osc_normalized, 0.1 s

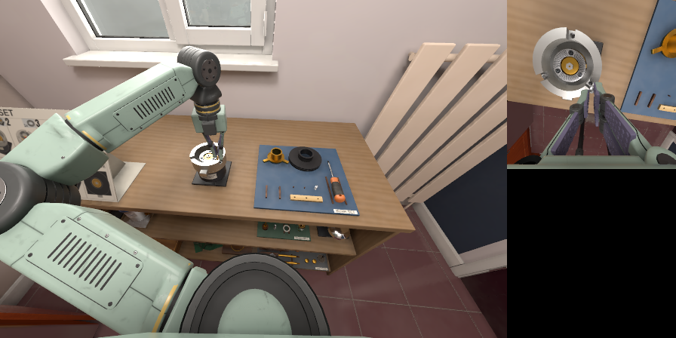R 640 123 151, 0 0 -100, 11 -99 0, 7. Base. Camera 235 1 521, 67 1 -74, 1 -100 0

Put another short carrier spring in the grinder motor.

[0.003, 0.004, -0.001, 0.000, 0.000, 0.000, 1.00, 0.000, 0.000, 0.000]
